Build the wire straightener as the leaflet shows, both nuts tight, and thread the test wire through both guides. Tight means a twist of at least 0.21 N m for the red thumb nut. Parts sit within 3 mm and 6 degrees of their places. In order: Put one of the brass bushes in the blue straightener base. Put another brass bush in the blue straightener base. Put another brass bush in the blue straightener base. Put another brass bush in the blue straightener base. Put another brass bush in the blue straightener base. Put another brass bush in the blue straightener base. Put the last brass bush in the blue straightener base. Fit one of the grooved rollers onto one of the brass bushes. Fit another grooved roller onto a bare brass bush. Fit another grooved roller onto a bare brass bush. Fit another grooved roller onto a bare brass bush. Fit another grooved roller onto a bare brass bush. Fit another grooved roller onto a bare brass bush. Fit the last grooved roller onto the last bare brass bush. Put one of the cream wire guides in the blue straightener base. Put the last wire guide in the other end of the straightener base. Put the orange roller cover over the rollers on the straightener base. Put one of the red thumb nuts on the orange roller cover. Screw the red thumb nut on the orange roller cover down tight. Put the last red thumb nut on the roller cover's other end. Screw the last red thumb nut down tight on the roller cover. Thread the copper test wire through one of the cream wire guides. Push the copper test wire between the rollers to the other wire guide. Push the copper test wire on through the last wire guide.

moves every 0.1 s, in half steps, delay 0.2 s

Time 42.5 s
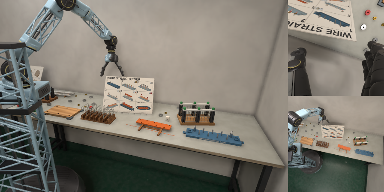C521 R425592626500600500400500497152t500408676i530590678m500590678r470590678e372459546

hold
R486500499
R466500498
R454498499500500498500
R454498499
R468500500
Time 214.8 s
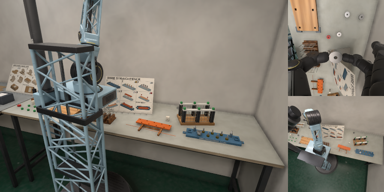C521 R382584604500600501530500595029t500472658i530599675m500524660r470595676e426438528

R606498463
R606500463
R604498461
R606498461
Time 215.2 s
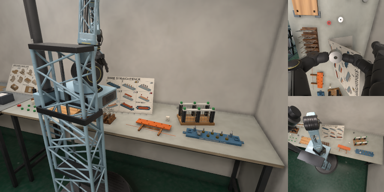C521 R408583594499600500531500595029t500472658i530599675m500524660r470595676e423434511

R606498461500498498500
R604500461
R604500459
R603500455
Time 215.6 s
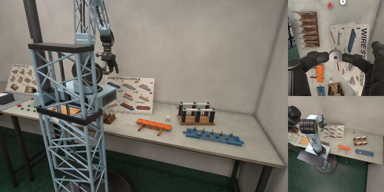C521 R431583586499600501530500596029t500472658i530599675m500524660r470595676e419433503

R603498455
R601498453
R601500451
R601500451498500496500
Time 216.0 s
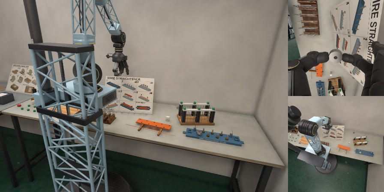C521 R453583577499600501530500596029t500472658i530599675m500524660r470595676e420433501

R582498461
R541498479
R510498495
hold
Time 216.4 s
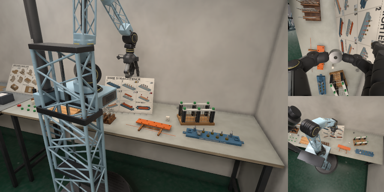C521 R472583567499600500530500596029t500472658i530599675m500524660r470595676e423433501

R500500502
hold
hold
R498500502
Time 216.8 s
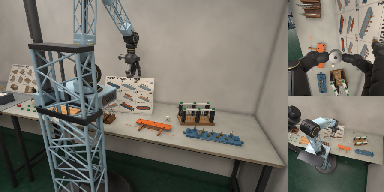C521 R472583567500600500530500596029t500472658i530599675m500524660r470595676e423433501

hold
R500500500
hold
hold
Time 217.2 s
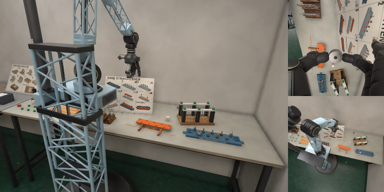C521 R472583567500600500530500596029t500472658i530599675m500524660r470595676e423433501

R543500477
R583500455
R601500445
R599500446
R597498446
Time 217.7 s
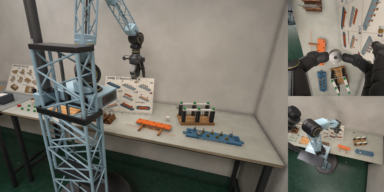C521 R483583561500600500530500596029t500472658i530599675m500524660r470595676e426433501

R598498442e548506493
R598500442
R606500435
R602500437
